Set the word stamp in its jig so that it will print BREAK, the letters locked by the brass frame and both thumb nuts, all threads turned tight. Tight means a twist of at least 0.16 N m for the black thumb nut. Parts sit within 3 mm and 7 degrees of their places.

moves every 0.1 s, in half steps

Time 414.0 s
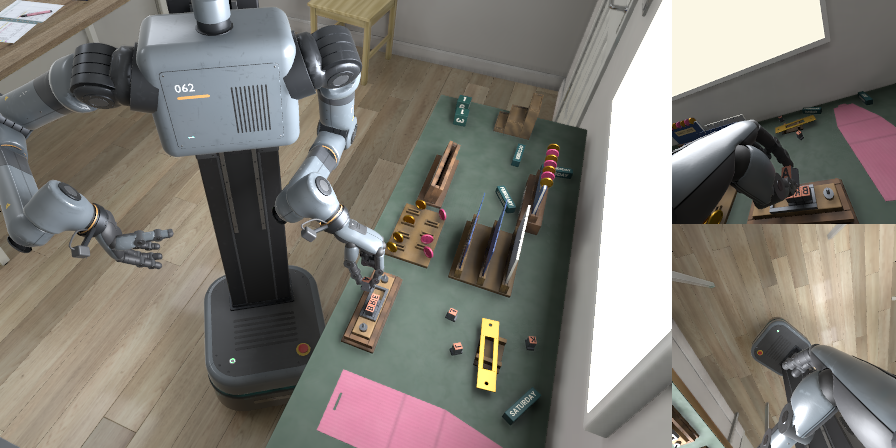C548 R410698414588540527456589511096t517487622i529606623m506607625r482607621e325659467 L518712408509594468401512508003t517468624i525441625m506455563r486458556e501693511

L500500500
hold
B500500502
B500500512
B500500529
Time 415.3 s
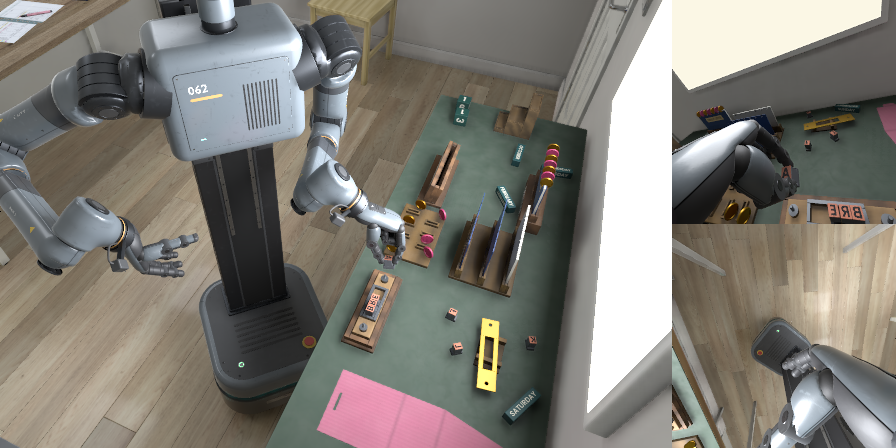C548 R423698409581540543455589504096t517487622i529606623m506607625r482607621e330659447 L530712422515594470401512490003t517468624i525441625m506455563r486458556e496693521

hold
hold
hold
L500500502
L506498509502496500500
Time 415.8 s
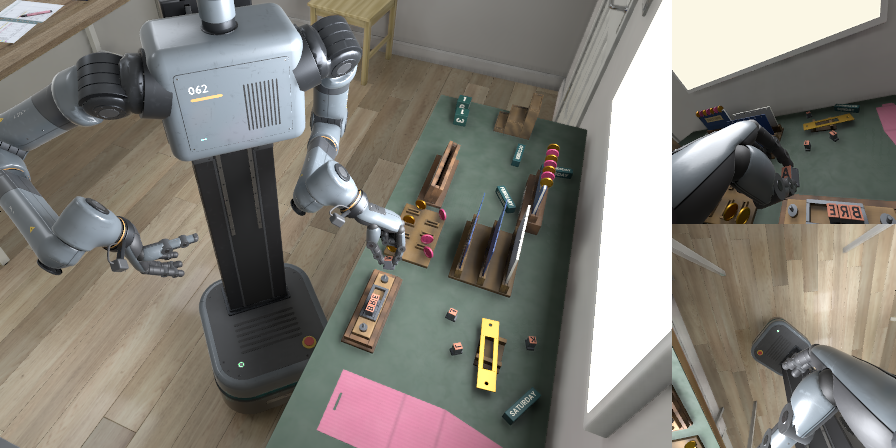C548 R423698409581540542455589504096t517487622i529606623m506607625r482607621e330659447 L530712422515594470401512490003t517468624i525441625m506455563r486458556e496693521

L513496520502494502500
L516498523500494500500
L516502523500494498500
L509502514500494498500
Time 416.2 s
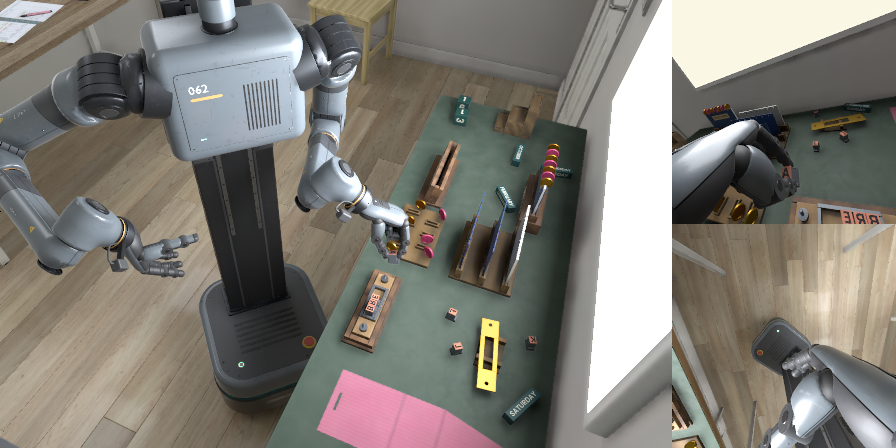C548 R423698409581540542455589504096t517487622i529606623m506607625r482607621e330659447 L533712427516594471402512486003t517468624i525441625m506455563r486458556e495691524

hold
hold
hold
hold
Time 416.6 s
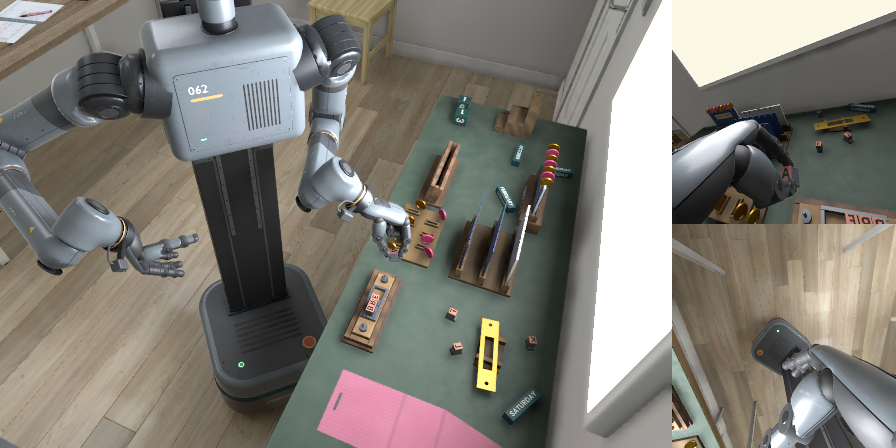C548 R423698409581540542455589504096t517487622i529606623m506607625r482607621e330659447 L534712427517594471402513484003t517468624i525441625m506455563r486458556e495691524

B500500494
B500500480
B500500461
R498500500 B500500449
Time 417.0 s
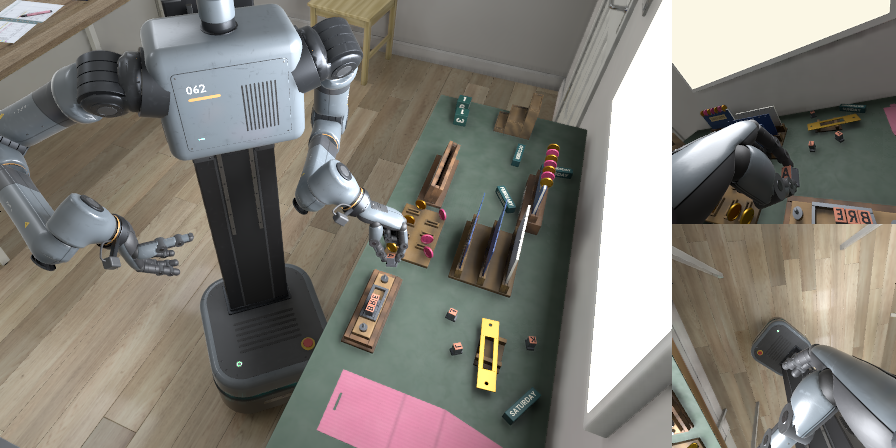C548 R420698410584540538455589506096t517487622i529606623m506607625r482607621e328659454 L531712422515594470401513490003t517468624i525441625m506455563r486458556e497691521

R496500501 L498500498 B500500448
B500500460
L500500502 B500500478
R504500499
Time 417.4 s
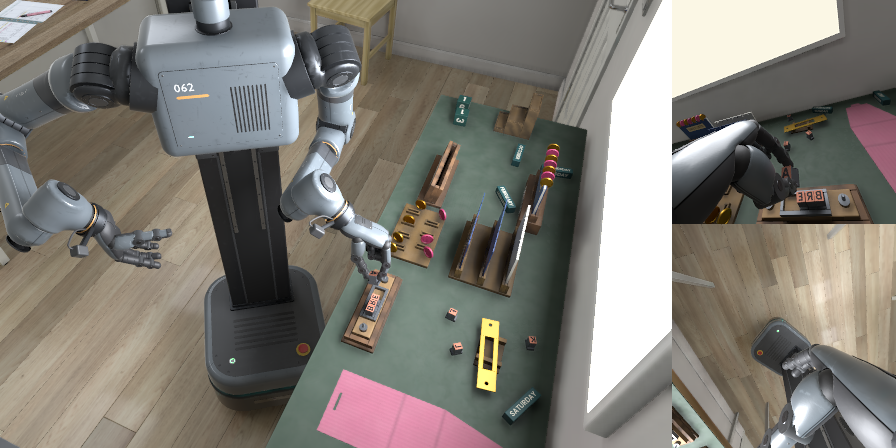C548 R410698414588540527456589512096t517487622i529606623m506607625r482607621e325659468 L521712412512594469401513502003t517468624i525441625m506455563r486458556e501691514

hold
L502500500
hold
hold
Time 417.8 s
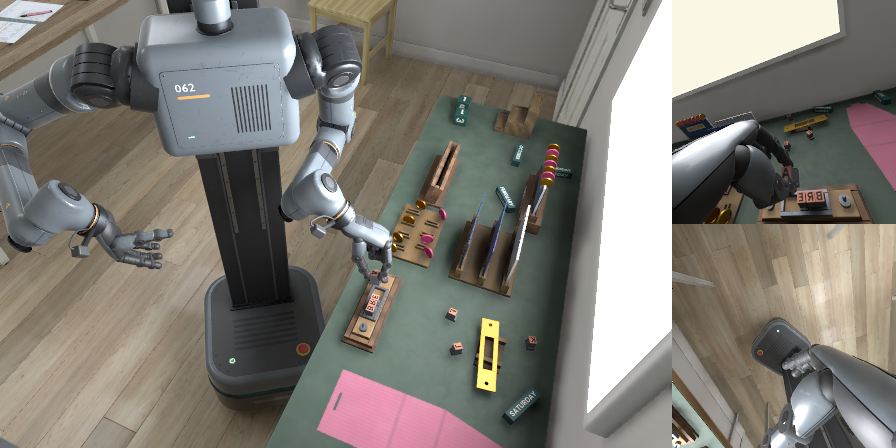C548 R410698414588540527456589512096t517487622i529606623m506607625r482607621e325659468 L522712412511594469401513502003t517468624i525441625m506455563r486458556e501691514

hold
L500500498
L492498492500504500500
L484496483502506502500
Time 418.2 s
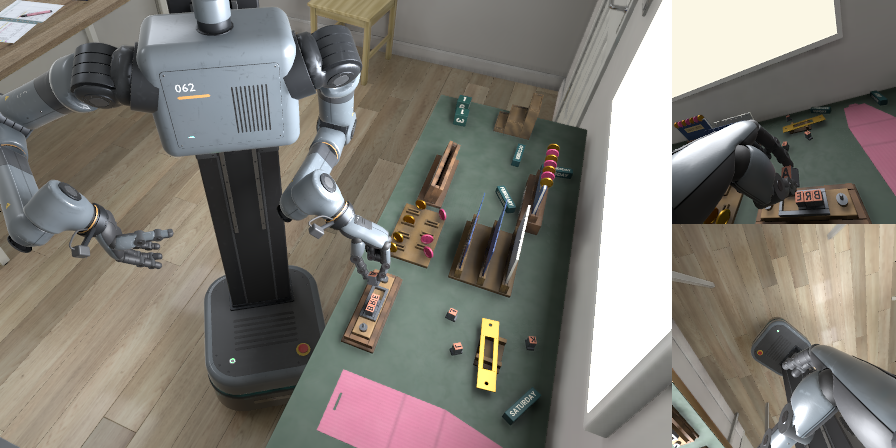C548 R410698414588540527456589511096t517487622i529606623m506607625r482607621e325659468 L521711411511594469401513504003t517468624i525441625m506455563r486458556e501692513

L481500480500508502500
L481504480498508500500
L489502488
hold
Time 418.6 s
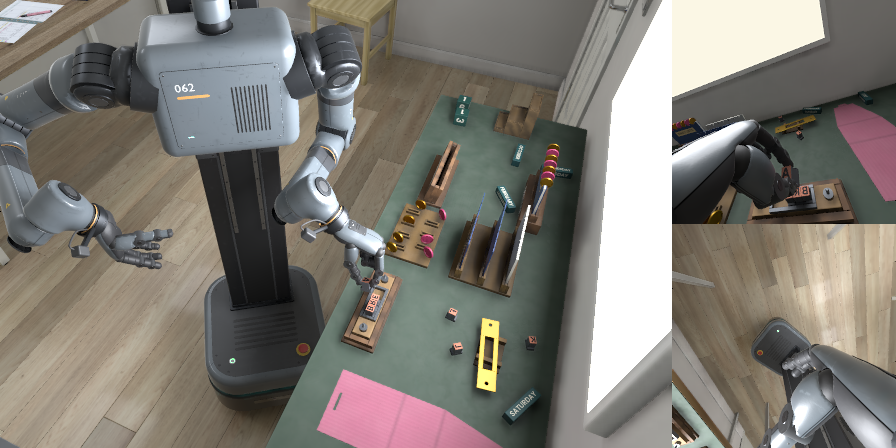C548 R410698414588540527456589511096t517487622i529606623m506607625r482607621e325659468 L518712407509594468401512508003t517468624i525441625m506455563r486458556e501693510

hold
B500500501
B500500511
B500500529
R502500500 L502500502 B500500547
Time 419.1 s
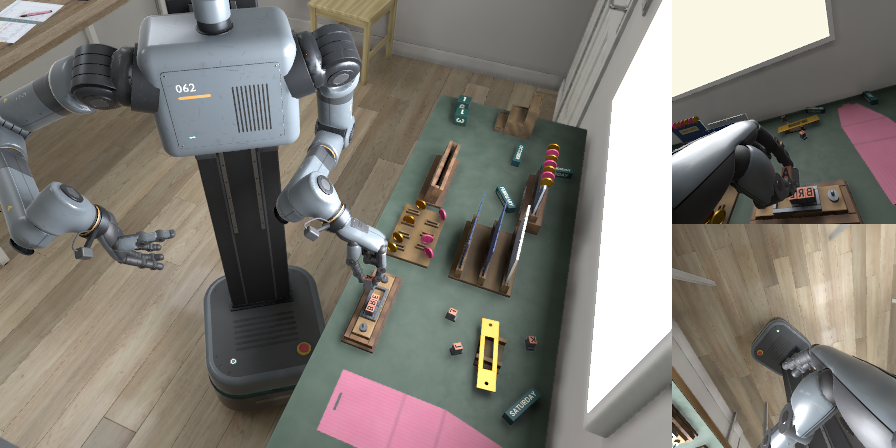C548 R413698413587540530456589510096t517487622i529606623m506607625r482607621e325659464 L520712410510594468401512504003t517468624i525441625m506455563r486458556e500693512

B500500554
B500500548
B500500532
hold
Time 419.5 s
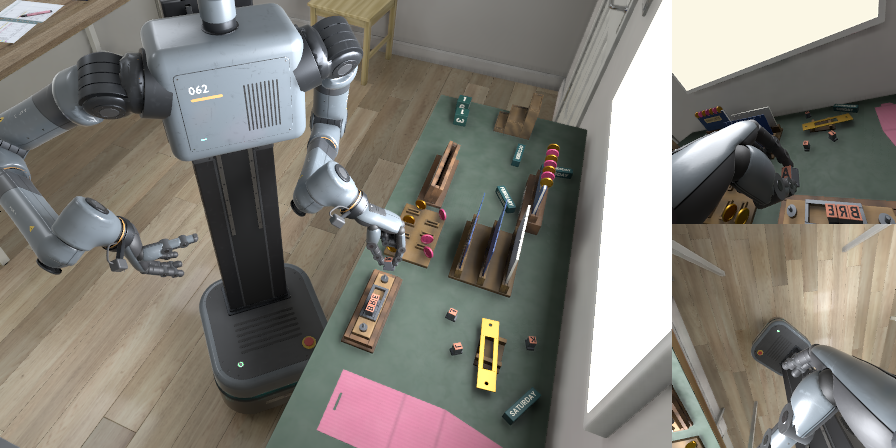C548 R424698409581540543455589504096t517487622i529606623m506607625r482607621e330659447 L531712422515594470401512490003t517468624i525441625m506455563r486458556e495693521

R496500501 L496498499
hold
hold
L502502500
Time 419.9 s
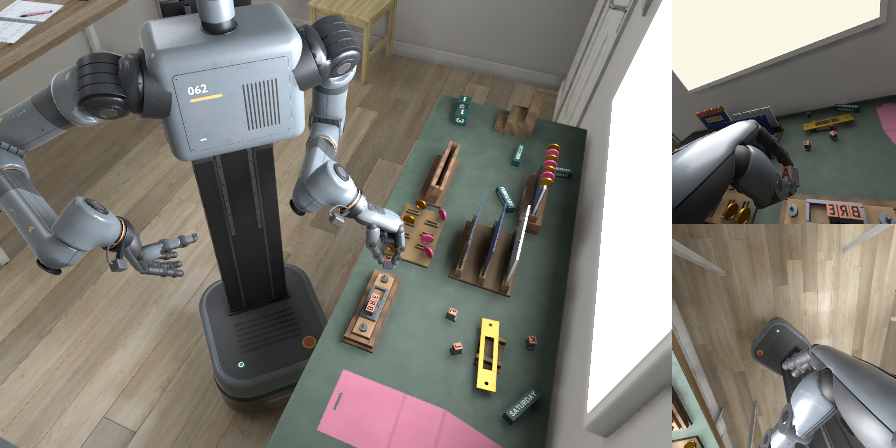C548 R423698409581540542455589504096t517487622i529606623m506607625r482607621e329659448 L530712422515594470401512490003t517468624i525441625m506455563r486458556e495693520

hold
hold
L500500502
L507498511500498500500e513498505
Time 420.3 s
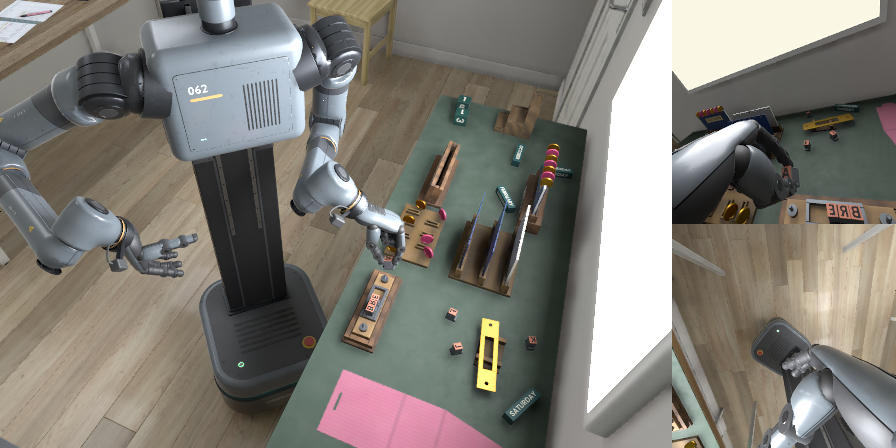C548 R423698409582540542455589504096t517487622i529606623m506607625r482607621e329659448 L530712422515594470401512490003t517468624i525441625m506455563r486458556e495693521

L513496520500494500500e517496511
L516498523500492500500e506492515
L516502523500492500500
L509502514
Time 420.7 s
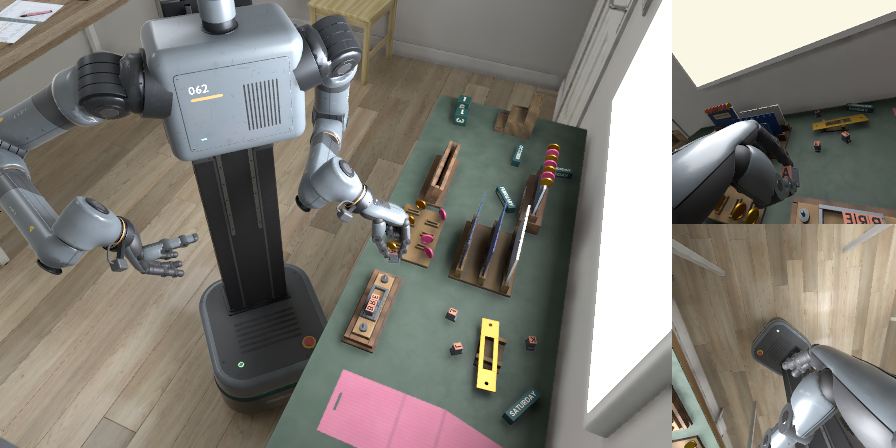C548 R423698410581540542455589504096t517487622i529606623m506607625r482607621e329659448 L534712427516594471402512485003t517468624i525441625m506455563r486458556e497691524

hold
L500500500
hold
B500500498
B500500488
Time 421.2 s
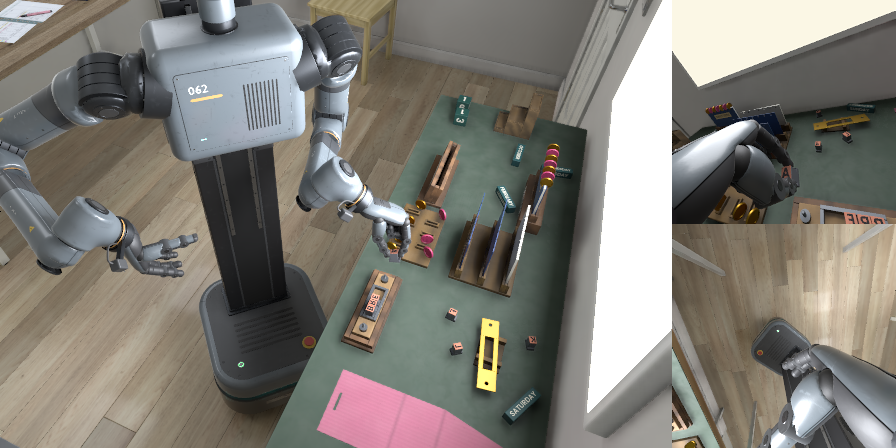C548 R423698410582540542455589504096t517487622i529606623m506607625r482607621e329659448 L534712427516594471402512485003t517468624i525441625m506455563r486458556e497691524

B500500471
R498500500 B500500454
L498500498 B500500447
B500500453
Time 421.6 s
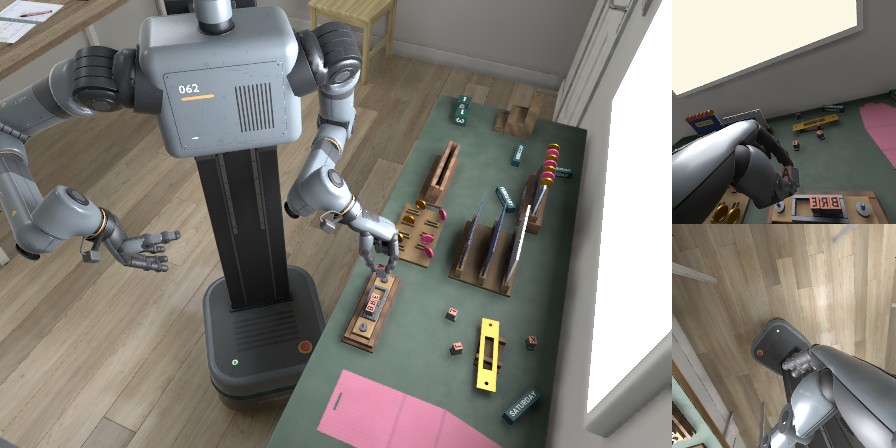C548 R413698413587540531456589510096t517487622i529606623m506607625r482607621e326659461 L525712415512594469401512498003t517468624i525441625m506455563r486458556e501691517

B500500468
hold
R504500499 L502500502
L502500502
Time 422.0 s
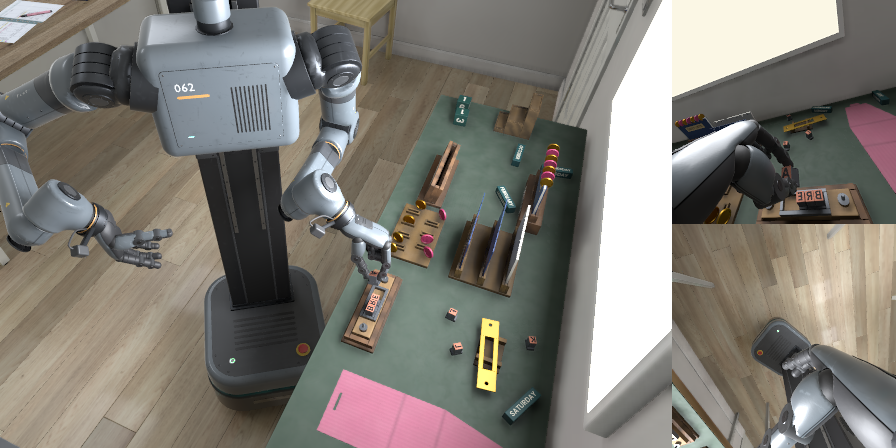C548 R410698414588540527456589512096t517487622i529606623m506607625r482607621e325659468 L522712412511594468401512502003t517468624i525441625m506455563r486458556e503691514

hold
hold
hold
hold
L500500498
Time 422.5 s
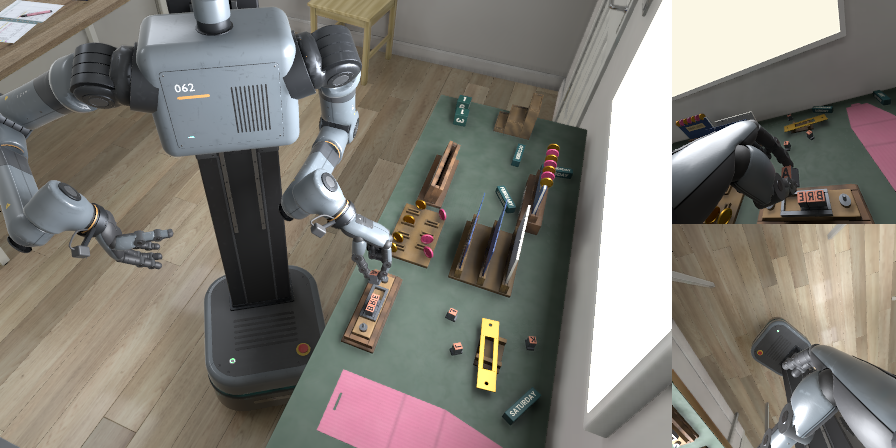C548 R410698414588540528456589511096t517487622i529606623m506607625r482607621e325659468 L522712412511594468401512502003t517468624i525441625m506455563r486458556e503691514

L492498492500504500500
L484496483502506502500
L481498480500508502500
L481502480498508500500
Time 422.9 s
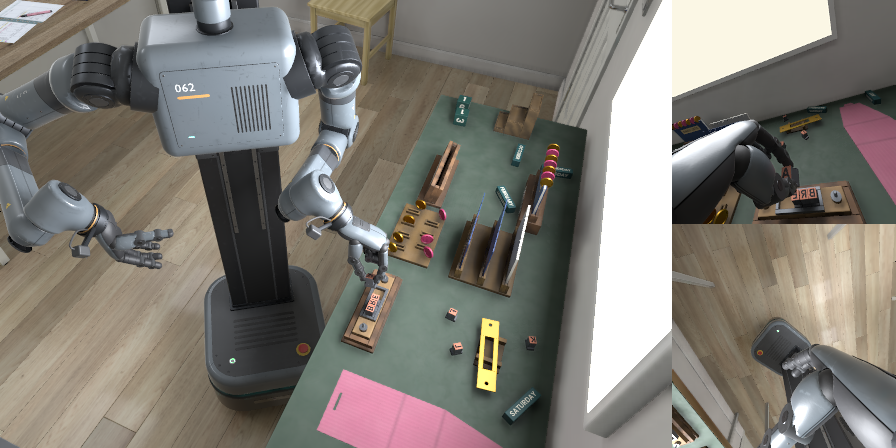C548 R410698414588540527456589511096t517487622i529606623m506607625r482607621e325659468 L519711409509594469401512506003t517468624i525441625m506455563r486458556e502693511

L489504488
hold
hold
hold
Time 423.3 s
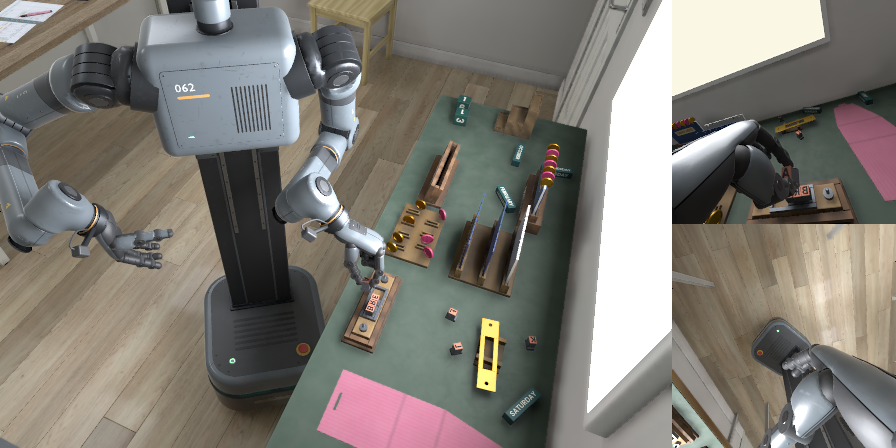C548 R410698414588540527456589511096t517487622i529606623m506607625r482607621e325659468 L518712407509594468401512508003t517468624i525441625m506455563r486458556e502693510

B500500505
B500500520
B500500538
B500500551
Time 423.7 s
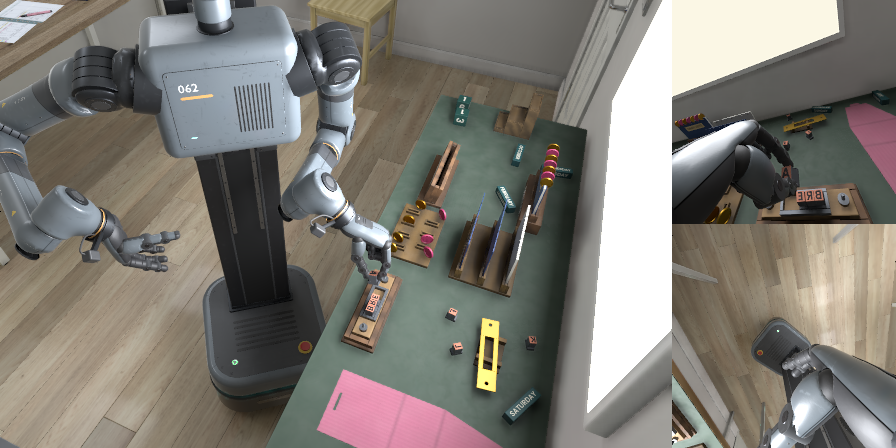C548 R416698412585540534455589508096t517487622i529606623m506607625r482607621e326659461 L523712414511594469401512500003t517468624i525441625m506455563r486458556e501693514

R504500499 B500500551
B500500540
B500500521
hold
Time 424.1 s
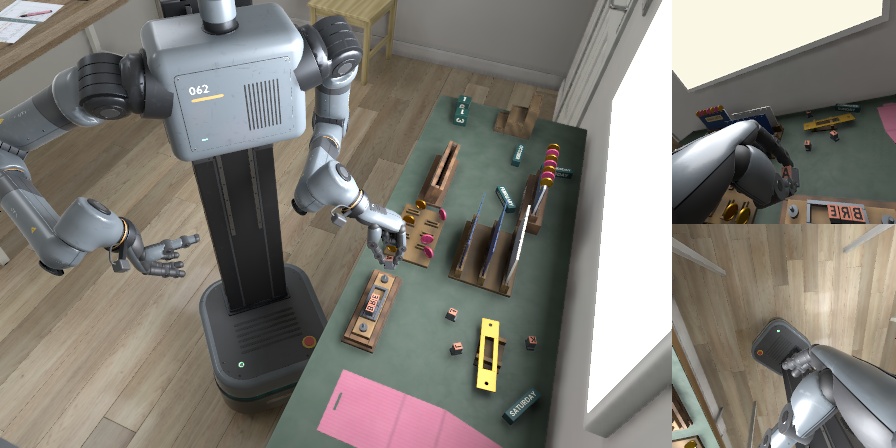C548 R424698409581540543455589503096t517487622i529606623m506607625r482607621e330659447 L531712422514594470401512490003t517468624i525441625m506455563r486458556e497693521

R496500501
hold
hold
hold
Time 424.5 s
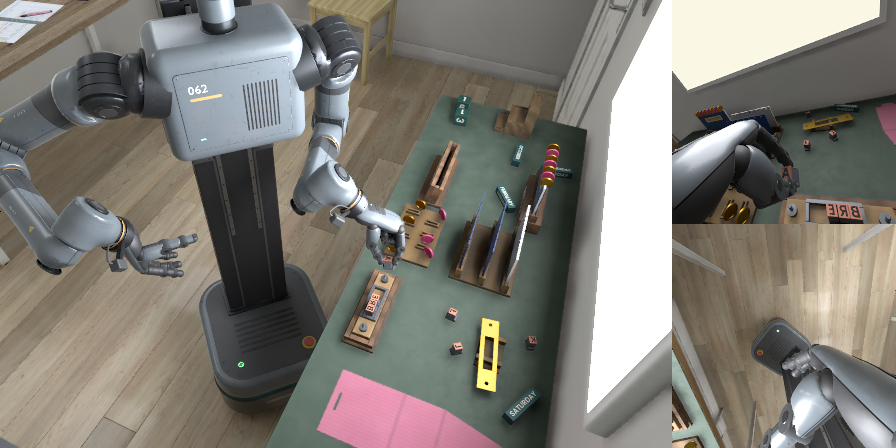C548 R423698409582540542455589504096t517487622i529606623m506607625r482607621e329659448 L530712422514594470401512490003t517468624i525441625m506455563r486458556e497693521

hold
hold
L507498511500496500500
L513496520502494500500
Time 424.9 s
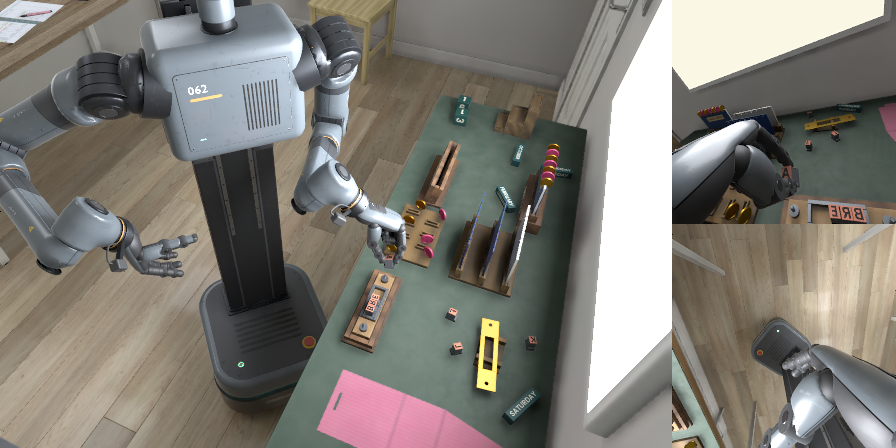C548 R423698409582540542455589504096t517487622i529606623m506607625r482607621e329659448 L531712423515594470401512489003t517468624i525441625m506455563r486458556e497693521

L516498525502494500500
L516502523500492498500
L509502514
hold
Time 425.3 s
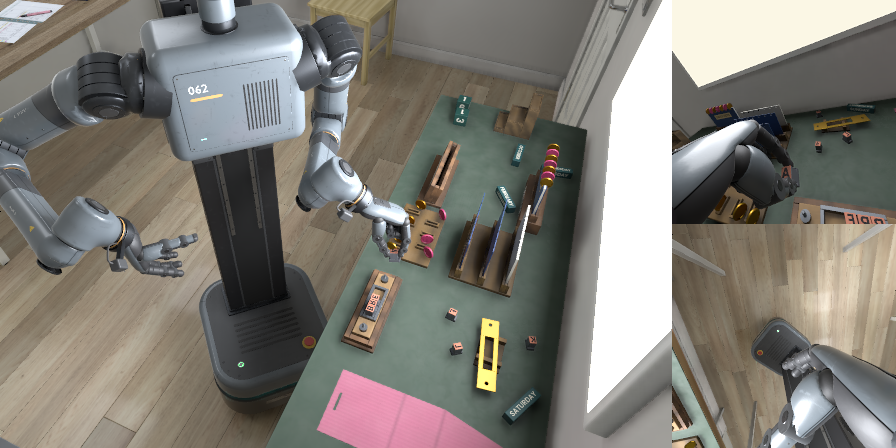C548 R423698410582540542455589504096t517487622i529606623m506607625r482607621e329659448 L534712427517594471402513485003t517468624i525441625m506455563r486458556e496691524

hold
hold
B500500495
B500500480
B500500461
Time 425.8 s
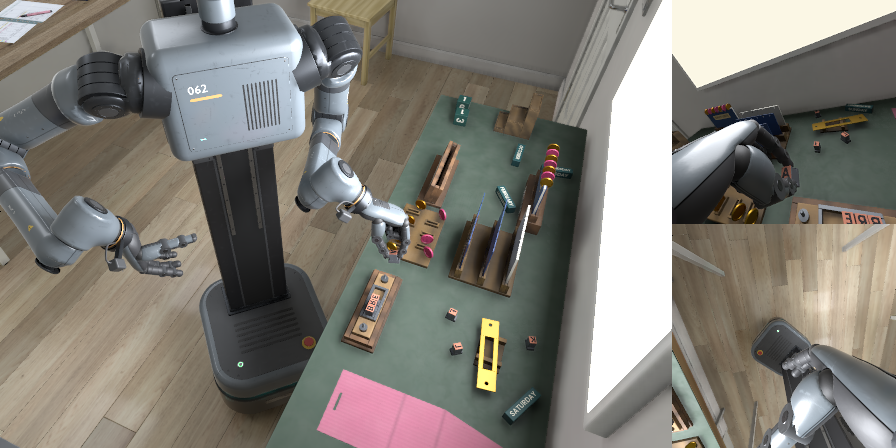C548 R422698410582540541455589505096t517487622i529606623m506607625r482607621e329659450 L533712425516594471402513487003t517468624i525441625m506455563r486458556e497691523

L498500498 B500500449
R496500501 B500500449
B500500460
B500500478
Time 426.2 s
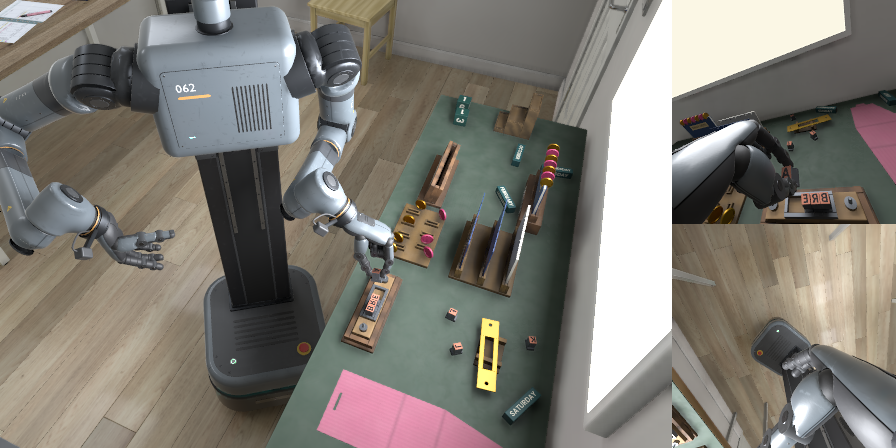C548 R410698414587540528456589511096t517487622i529606623m506607625r482607621e325659467 L522712412512594468401513501003t517468624i525441625m506455563r486458556e502691514

hold
R504500499 L502500502
L502500502
hold
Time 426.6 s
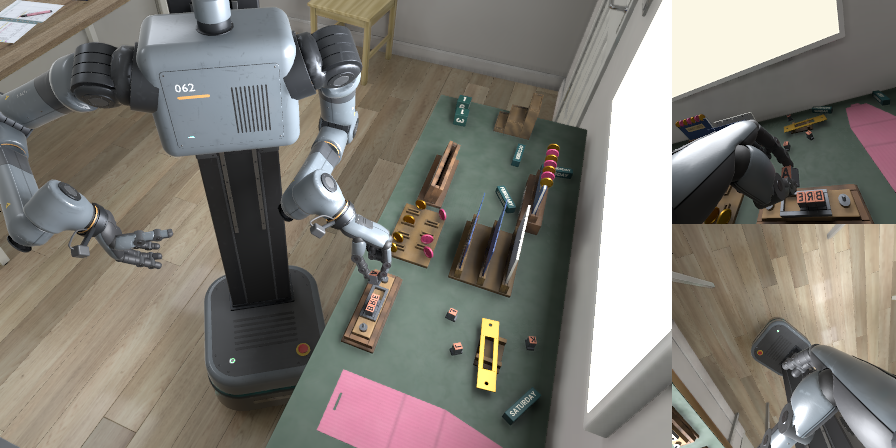C548 R410698414588540527456589512096t517487622i529606623m506607625r482607621e325659468 L522712412511594468401513502003t517468624i525441625m506455563r486458556e502691514

hold
hold
L500500498
L492498492500504500500
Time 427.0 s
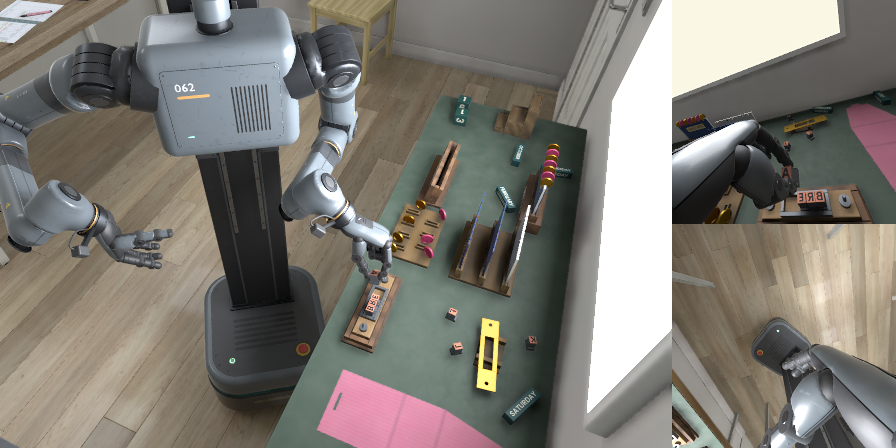C548 R410698414588540527456589512096t517487622i529606623m506607625r482607621e325659468 L522712412511594468401513502003t517468624i525441625m506455563r486458556e502691514

L484496483502506502500
L481500480500508502500
L481504480498508500500
L489502488
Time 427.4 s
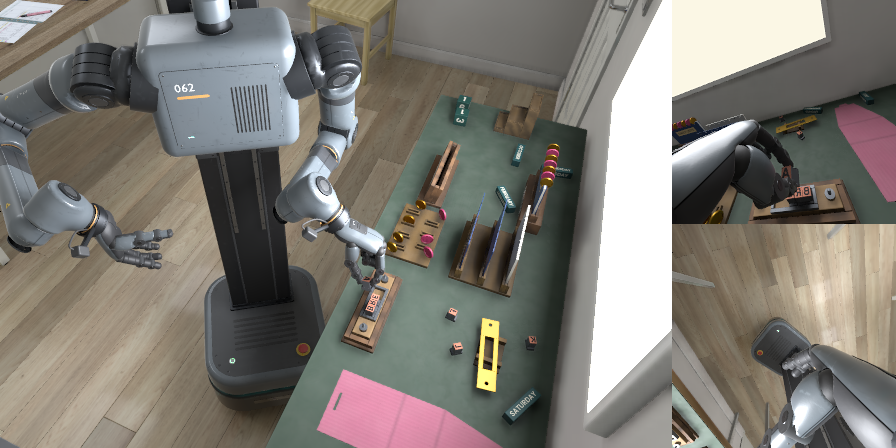C548 R410698414588540527456589512096t517487622i529606623m506607625r482607621e325659468 L518712408509594468401512508003t517468624i525441625m506455563r486458556e502693511

L497500497
hold
hold
B500500501
B500500511
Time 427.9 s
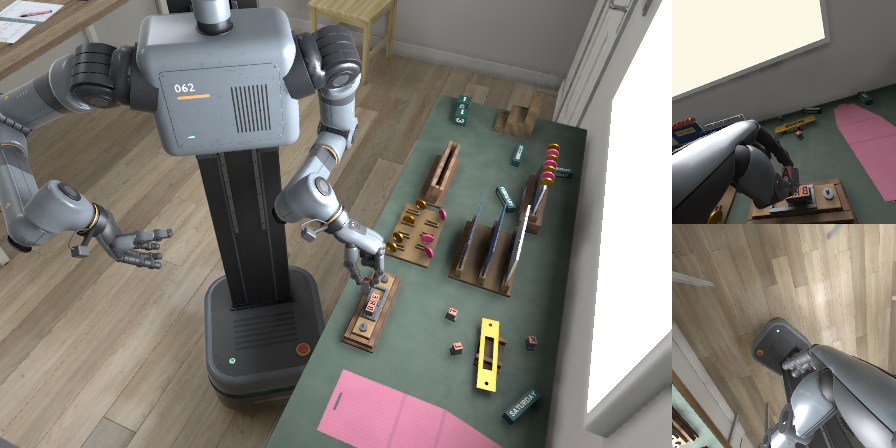C548 R410698414588540527456589511096t517487622i529606623m506607625r482607621e325659468 L518712408509594468401512508003t517468624i525441625m506455563r486458556e502693510

B500500529
R502500500 L502500502 B500500547
B500500553
B500500547
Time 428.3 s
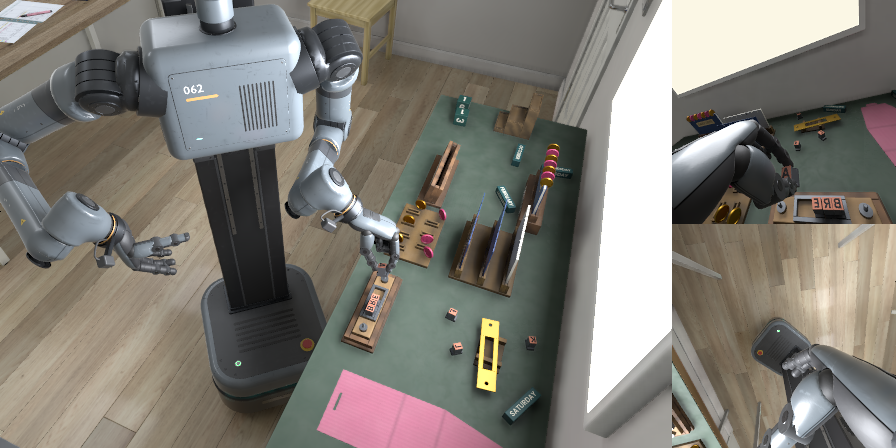C548 R420698410583540539455589505096t517487622i529606623m506607625r482607621e328659454 L528712419514594469401512494003t517468624i525441625m506455563r486458556e499693518

B500500531
B500500512
L496498499
hold
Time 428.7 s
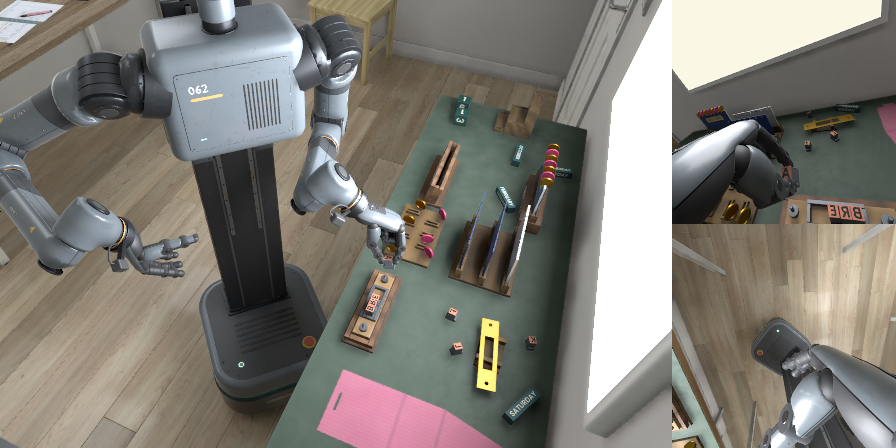C548 R423698410581540542455589504096t517487622i529606623m506607625r482607621e330659447 L530712422515594470401512490003t517468624i525441625m506455563r486458556e496693521

hold
hold
hold
hold
L500500502
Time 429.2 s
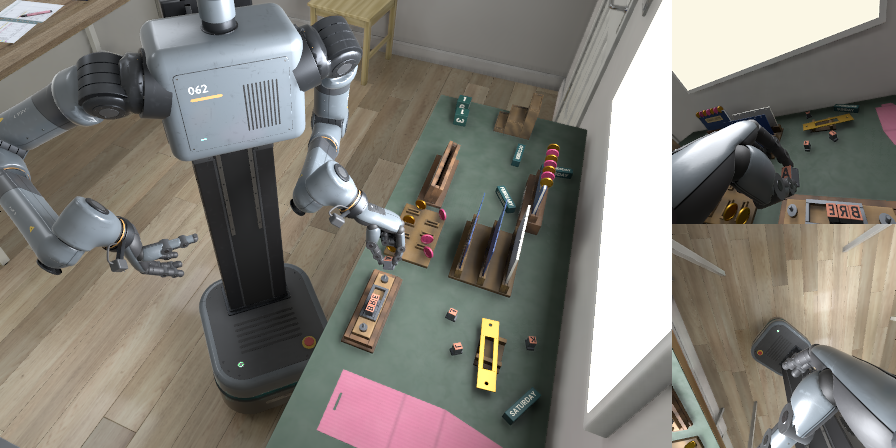C548 R423698410582540542455589504096t517487622i529606623m506607625r482607621e329659448 L530712422515594470401512490003t517468624i525441625m506455563r486458556e497693521

L507498511500496500500
L513496520502494502500
L516500523502494500500
L516504523500492498500
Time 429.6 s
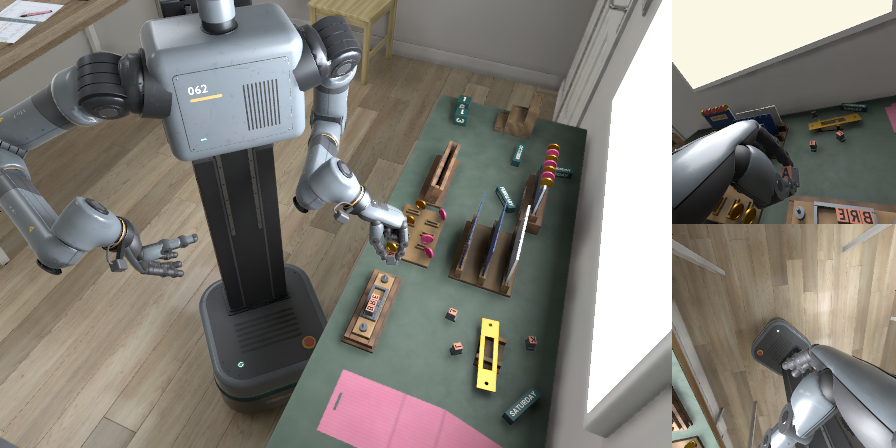C548 R423698410582540542455589504096t517487622i529606623m506607625r482607621e329659448 L532711425515594471402512487003t517468624i525441625m506455563r486458556e496692523

L509502514
hold
hold
hold
B500500495
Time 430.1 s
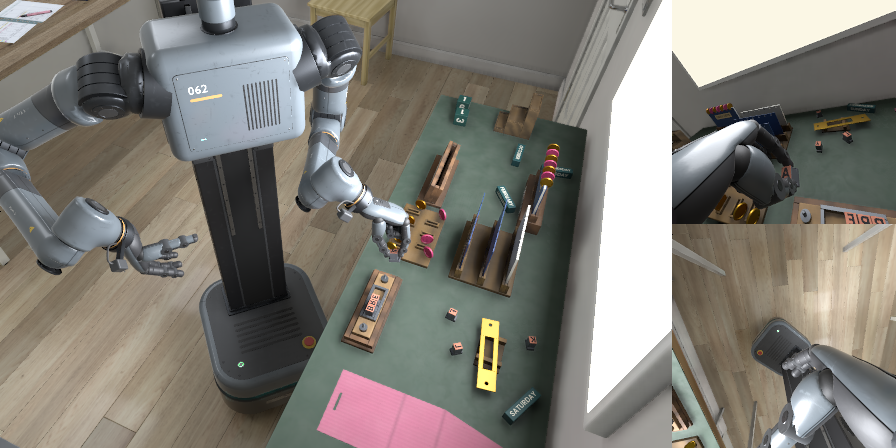C548 R423698409582540542455589504096t517487622i529606623m506607625r482607621e329659448 L534712427517594471402513485003t517468624i525441625m506455563r486458556e495691524

B500500480
B500500462
R498500500 B500500449
R496500501 L498498498 B500500449
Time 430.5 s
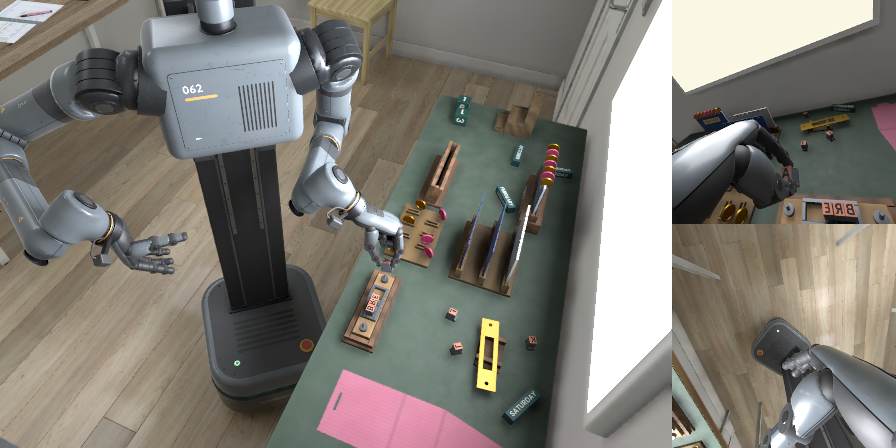C548 R416698412585540534455589508096t517487622i529606623m506607625r482607621e326659459 L528712419514594470401513494003t517468624i525441625m506455563r486458556e499691519

B500500460
B500500479
R504500499 L502502502
hold
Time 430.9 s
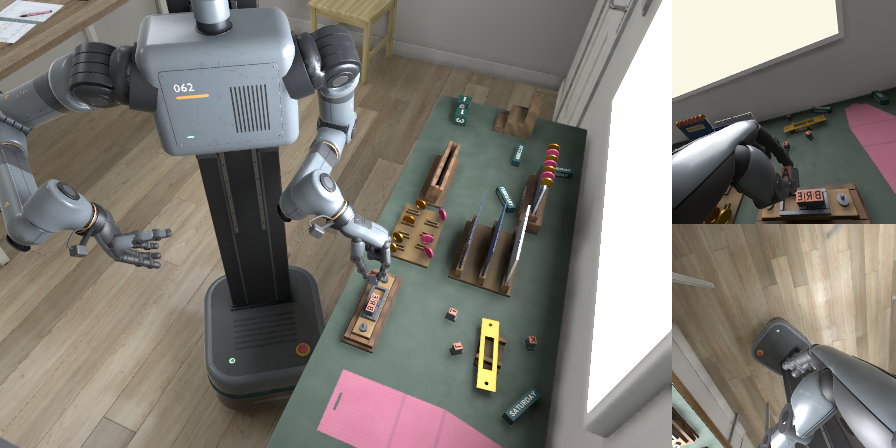C548 R410698414588540527456589512096t517487622i529606623m506607625r482607621e325659469 L522712412511594469401513502003t517468624i525441625m506455563r486458556e501691514

L502500502
hold
hold
hold
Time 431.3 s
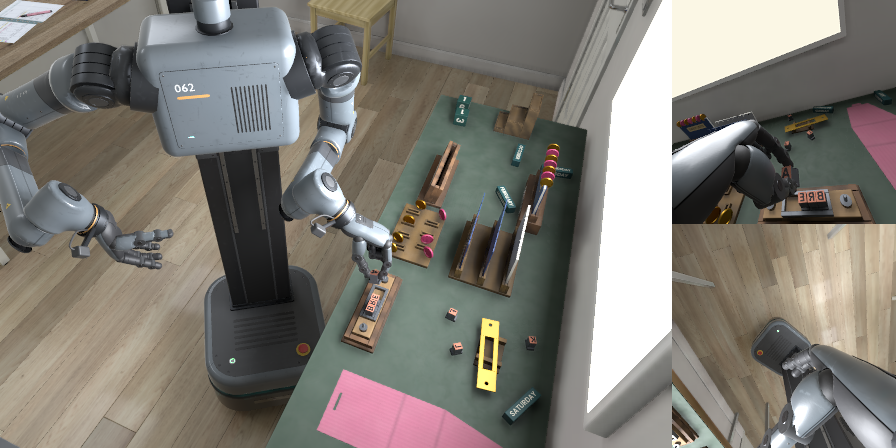C548 R410698414588540527456589512096t517487622i529606623m506607625r482607621e325659468 L522712412512594469401513502003t517468624i525441625m506455563r486458556e501691514

hold
L492498492500504502500
L483496481500506502500
L481500478500508500500
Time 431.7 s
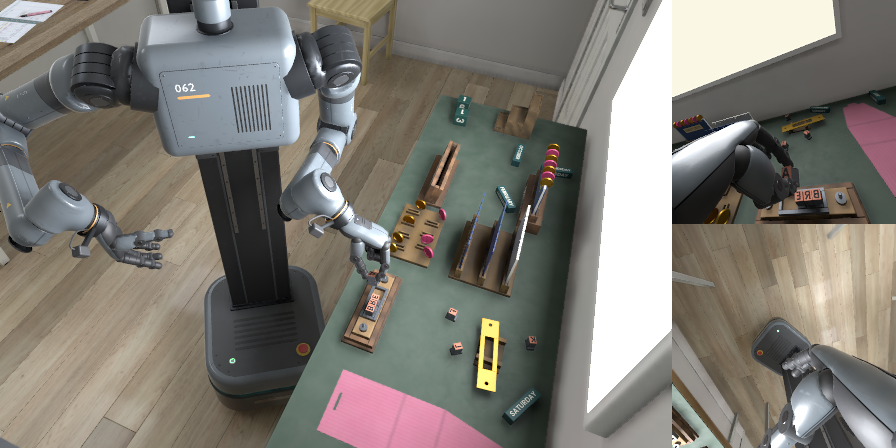C548 R410698414588540527456589511096t517487622i529606623m506607625r482607621e325659468 L521711410510594469401512504003t516468624i525441625m506455563r486458556e501692512

L481504480500508500500
L489502488
hold
hold
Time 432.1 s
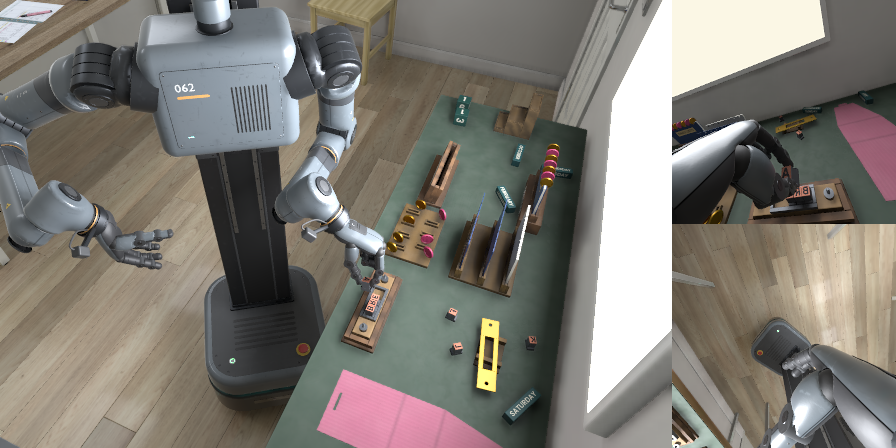C548 R410698414588540527456589512096t517487622i529606623m506607625r482607621e325659468 L518712408509594468401512508003t516468624i525441625m506455563r486458556e501693510

B500500501
L500500500 B500500511
B500500529
R502500500 B500500546
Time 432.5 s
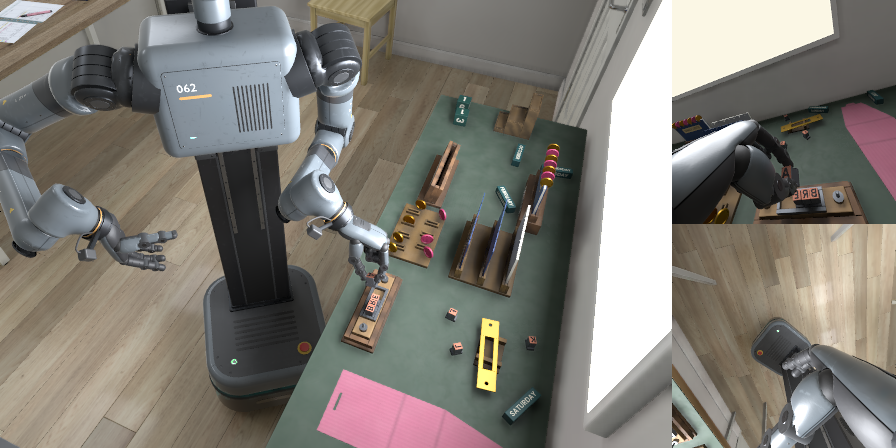C548 R414698412586540532456589509096t517487622i529606623m506607625r482607621e325659464 L522712412511594469401512502003t517468624i525441625m506455563r486458556e500693512

L502500502 B500500553
B500500547
B500500533
B500500513
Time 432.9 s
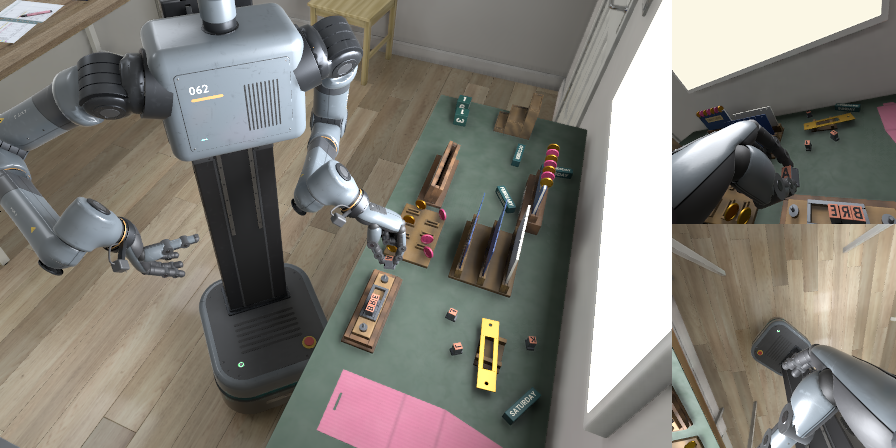C548 R424698409581540543455589503096t517487622i529606623m506607625r482607621e330659448 L531712423514594470401512490003t516468624i525441625m506455563r486458556e496693521

L498500498
hold
hold
hold
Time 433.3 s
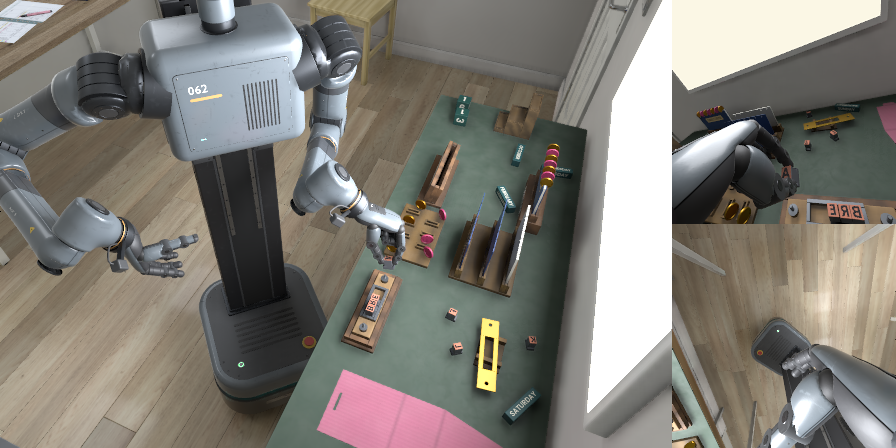C548 R423698409581540542455589504096t517487622i529606623m506607625r482607621e330659448 L530712422514594470401512490003t516468624i525441625m506455563r486458556e496693520

hold
hold
L506498509500498500500
L513496520500494500500
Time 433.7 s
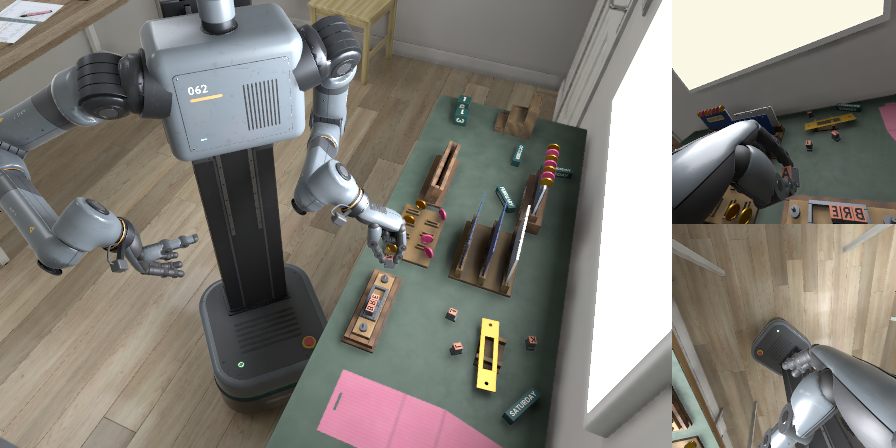C548 R423698409581540542455589504096t517487622i529606623m506607625r482607621e329659448 L531711423515594470401512489003t516468624i525441625m506455563r486458556e496693521

L516500525500492500500
L514502524500492498500
L509502514
hold
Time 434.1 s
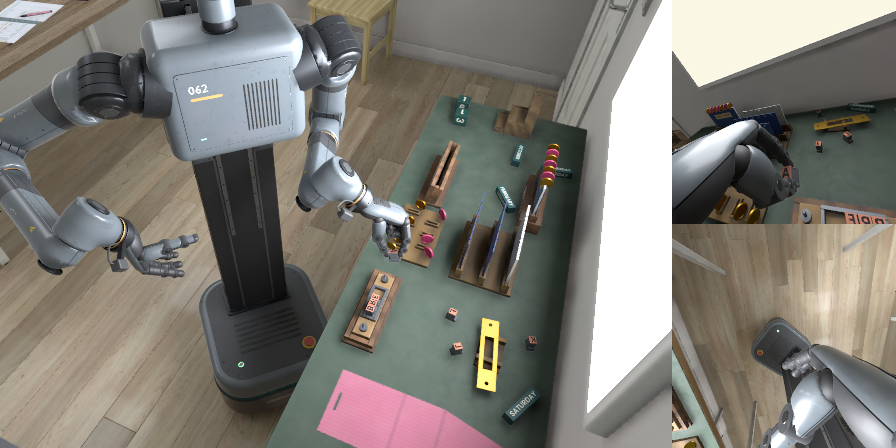C548 R423698410581540542455589504096t517487622i529606623m506607625r482607621e330659448 L534712428517594471402513485003t516468624i525441625m506455563r486458556e495691524

hold
hold
B500500495
B500500480
B500500461
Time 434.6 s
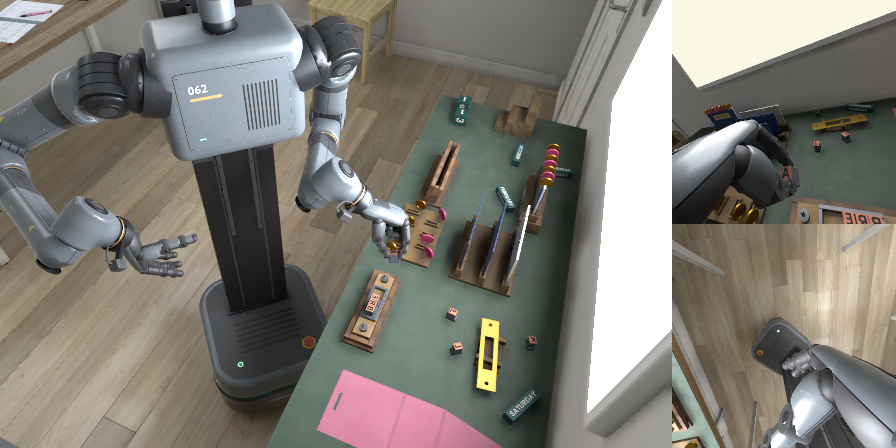C548 R422698410582540541455589505096t517487622i529606623m506607625r482607621e329659450 L533712426516594471402513487003t516468624i525441625m506455563r486458556e496691523

R498500500 B500500448
R496500501 L496498499 B500500449
Lt505483494 B500500460
B500500478
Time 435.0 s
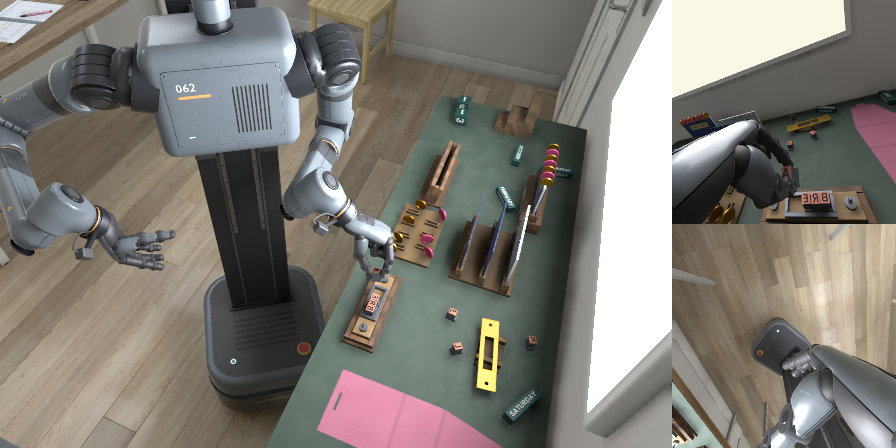C548 R410698414587540528456589511096t517487622i529606623m506607625r482607621e325659467 L522711413512594469401513501003t517468624i525441625m506455563r486458556e500691515

R504500499 L504502501
hold
hold
hold
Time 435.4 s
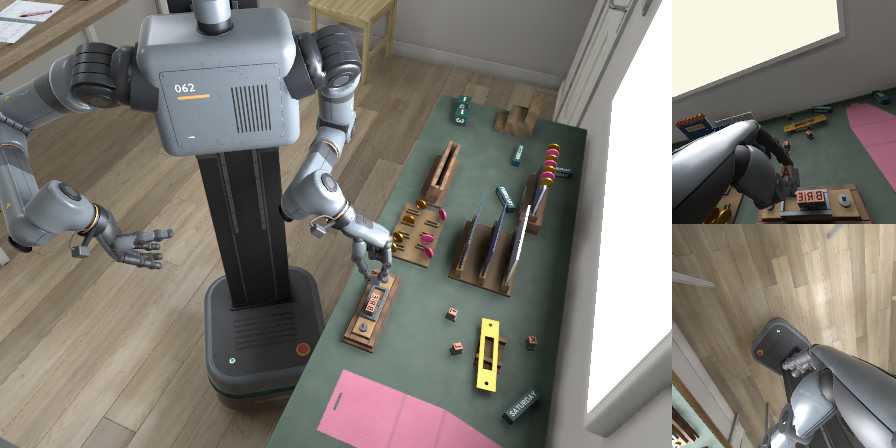C548 R410698414588540527456589512096t517487622i529606623m506607625r482607621e325659468 L522712412511594468401513502003t518467623i525440625m506455563r486458556e501691514

hold
Lt503484495
hold
hold
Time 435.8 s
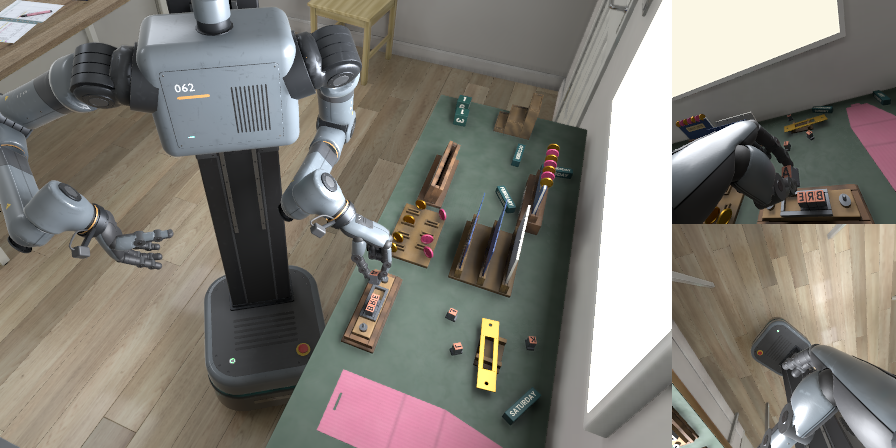C548 R410698414588540527456589512096t517487622i529606623m506607625r482607621e325659468 L522712412511594468401513502003t517467623i525440625m506455563r486458556e501691514

L492498492500504500500
L484496483502506502500
L481498480500508502500
L481502480498508500500
